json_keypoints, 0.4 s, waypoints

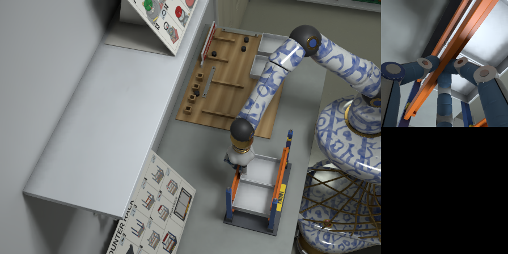R 457 290 169, 2 -1 -100, -100 1 -2, 3, tips 0 -15 146, 5 3 145, -6 3 145. Base. Camera 287 1074 1684, 21 -50 -84, -96 -28 -8
{"arm": {"points": [454.6, 290.8, 289.1, 468.6, 290.0, 169.4, 445.6, 290.1, 168.9], "thumb": [0.0, -15.4, 146.1], "index": [5.3, 3.4, 145.2], "middle": [-5.8, 3.5, 145.1]}, "base": [0.0, 0.0, 0.000]}

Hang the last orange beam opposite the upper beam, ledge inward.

{"arm": {"points": [454.9, 291.0, 288.9, 471.7, 290.0, 169.2, 442.9, 290.2, 168.6], "thumb": [0.0, -19.1, 146.0], "index": [8.2, 5.0, 144.9], "middle": [-8.8, 5.1, 144.9]}}
